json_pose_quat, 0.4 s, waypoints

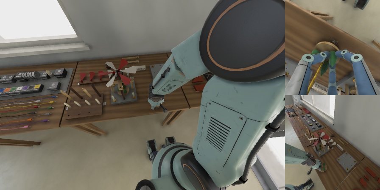R 327 65 55, 22 -14 -96, 8 99 -13, 18, tips 0 -16 146, 16 8 146, -14 8 146. Base. Camera 41 200 673, 51 -7 -86, -15 -99 0
{"arm": {"position": [0.327, 0.065, 0.055], "rotation": [0.114, 0.034, 0.991, -0.068], "gripper": 0.018, "thumb": [0.000, -0.016, 0.146], "index": [0.016, 0.008, 0.146], "middle": [-0.014, 0.008, 0.146]}, "base": [0.000, 0.000, 0.000]}

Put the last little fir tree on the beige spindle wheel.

{"arm": {"position": [0.328, 0.064, 0.055], "rotation": [0.115, 0.033, 0.990, -0.068], "gripper": 0.028, "thumb": [0.000, -0.022, 0.146], "index": [0.021, 0.012, 0.146], "middle": [-0.020, 0.010, 0.146]}}
